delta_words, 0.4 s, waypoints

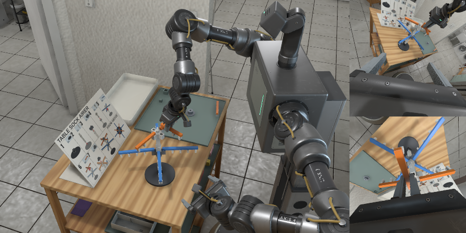R -36 1036 1145, -23 95 20, -65 1 -76, 12. L 71 978 765, -34 52 78, 76 -33 55, 110. Base. Camera 1368, -1 65 76, 100 1 0

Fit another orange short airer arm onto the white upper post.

R left 2 down 11 near 17 tipaway 0 close 12 L right 0 B500500500
